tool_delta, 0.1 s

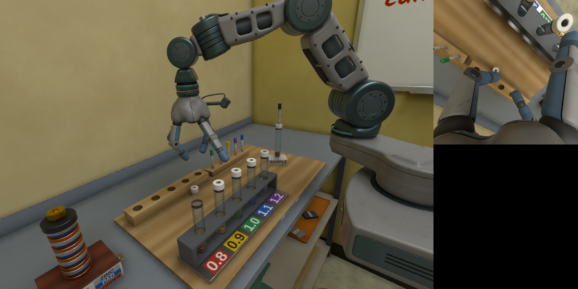R -79 242 580, 1 100 0, -72 1 -69, 41, tips 0 -29 157, 124 0 138, 0 31 158, -124 0 138. Base. Camera 424, -2 36 93, 100 6 0

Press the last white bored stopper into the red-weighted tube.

R481494515499500497484t500503499i500500499m500494498r500500499 B500500500
